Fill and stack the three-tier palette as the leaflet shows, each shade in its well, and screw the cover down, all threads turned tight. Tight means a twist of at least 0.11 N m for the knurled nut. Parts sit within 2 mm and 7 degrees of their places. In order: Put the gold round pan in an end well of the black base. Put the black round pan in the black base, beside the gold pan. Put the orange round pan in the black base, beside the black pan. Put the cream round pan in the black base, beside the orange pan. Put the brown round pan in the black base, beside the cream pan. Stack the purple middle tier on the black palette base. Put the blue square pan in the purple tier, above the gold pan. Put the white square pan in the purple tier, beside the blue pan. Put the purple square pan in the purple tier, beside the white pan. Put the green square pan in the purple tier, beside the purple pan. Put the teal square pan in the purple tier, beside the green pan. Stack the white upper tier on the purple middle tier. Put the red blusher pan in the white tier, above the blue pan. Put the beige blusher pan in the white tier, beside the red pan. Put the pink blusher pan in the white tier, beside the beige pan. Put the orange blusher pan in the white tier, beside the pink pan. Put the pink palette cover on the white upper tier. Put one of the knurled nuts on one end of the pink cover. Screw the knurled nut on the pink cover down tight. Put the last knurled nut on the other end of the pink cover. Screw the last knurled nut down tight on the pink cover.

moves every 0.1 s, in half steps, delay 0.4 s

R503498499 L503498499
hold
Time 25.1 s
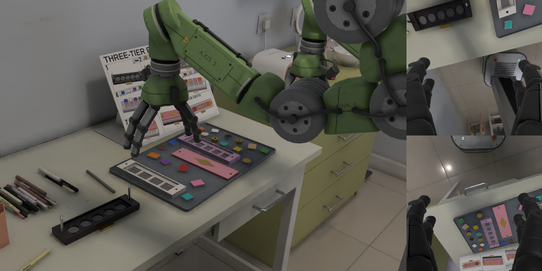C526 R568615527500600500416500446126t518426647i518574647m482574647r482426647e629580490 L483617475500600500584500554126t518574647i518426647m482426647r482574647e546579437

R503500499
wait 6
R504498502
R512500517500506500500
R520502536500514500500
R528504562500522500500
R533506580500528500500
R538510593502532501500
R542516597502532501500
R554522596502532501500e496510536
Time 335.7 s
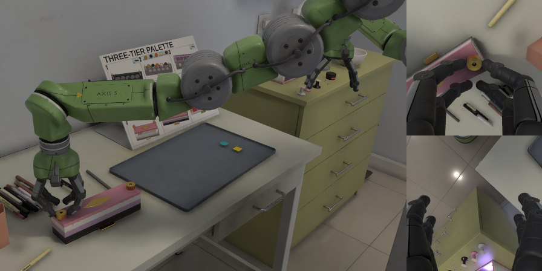C526 R608625605500600500400500499126t518426647i518574647m482574647r482426647e644576538 L427657468497600506409500459026t519521647i518479646m482487644r482514644e504577464

L500496482499382502500
L506498483500382500500m500499500
L507498486500382500500
L509498485500382500500
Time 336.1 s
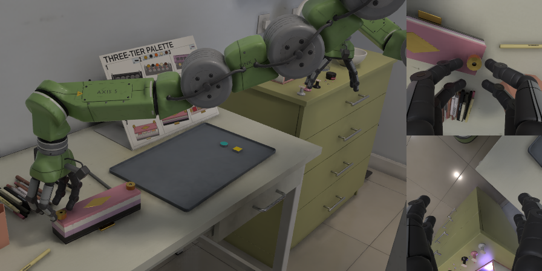C526 R608625605500600500400500499126t518426647i518574647m482574647r482426647e644576538 L425657465494600503461500408031t519523647i518476647m482479646r482521646e504577464

L512498488500380500500
L518498491500382500500
L519496493500382500500
L520498496500382500500e499494502
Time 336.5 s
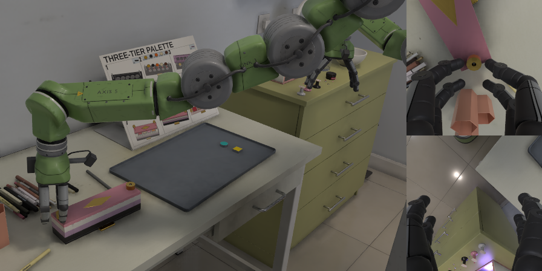C526 R608625605500600500400500499126t518426647i518574647m482574647r482426647e644576538 L425657461494600497553500415030t519523647i518477647m482478647r482522646e504576464

L521496499500382500500e497494501
L521498503500382500500e497494501
L519498507498380499500e495490502
L515498509500380500500e493488501
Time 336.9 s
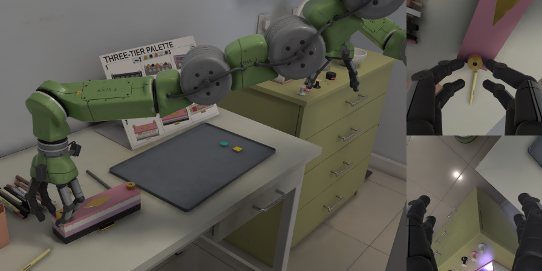C526 R608625605500600500400500499126t518426647i518574647m482574647r482426647e644576538 L428657460499600494599500485029t519523647i518477647m482478647r482522646e504574464

L514496513500384500500
L512498512500396500500
L508498511500414500500
L506496507500450500500
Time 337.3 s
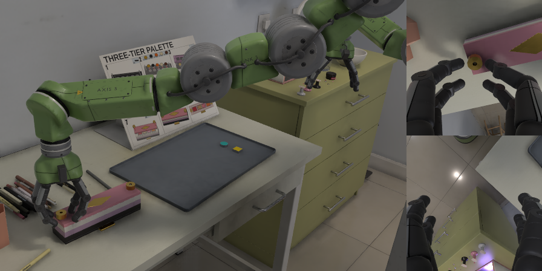C526 R608625605500600500400500499126t518426647i518574647m482574647r482426647e644575538 L432658460504600495576500565029t519523647i518477647m482478647r482522646e503573464

L504498502500480500500
hold
hold
L502496501500502500500t500497500i500503500m500503500r500498500
